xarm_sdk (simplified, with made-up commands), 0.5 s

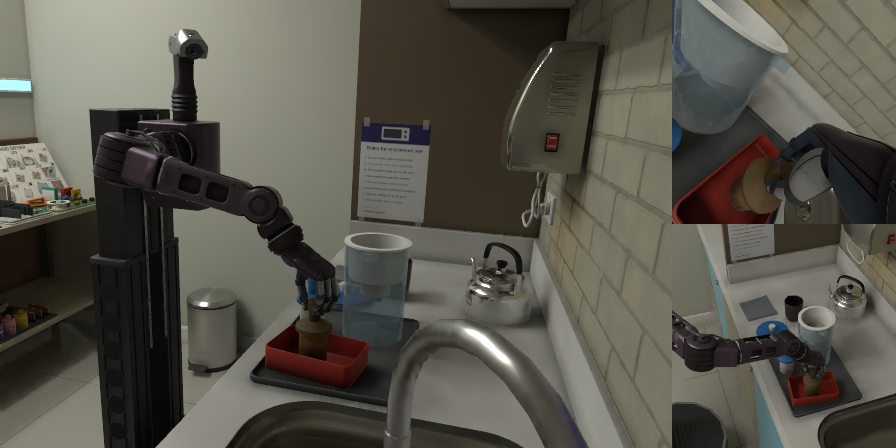R 540 -423 1004, 0 0 -100, 100 0 0, 17, tips 14 24 105, 18 53 106, 3 54 105, -10 46 103, -23 48 92. Camera 773 -1251 1360, -23 94 -23, 97 25 4
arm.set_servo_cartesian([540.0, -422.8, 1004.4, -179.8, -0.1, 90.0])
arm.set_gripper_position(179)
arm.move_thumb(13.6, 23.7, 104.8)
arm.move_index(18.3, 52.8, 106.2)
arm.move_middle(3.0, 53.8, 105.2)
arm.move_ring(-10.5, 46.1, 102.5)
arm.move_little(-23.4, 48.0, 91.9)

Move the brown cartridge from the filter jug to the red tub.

arm.set_servo_cartesian([540.0, -423.1, 1001.8, -179.9, -0.1, 90.0])
arm.set_gripper_position(403)
arm.move_thumb(13.3, 10.7, 104.1)
arm.move_index(18.4, 67.3, 105.4)
arm.move_middle(2.9, 66.1, 105.3)
arm.move_ring(-10.5, 65.3, 102.5)
arm.move_little(-24.4, 63.2, 91.9)
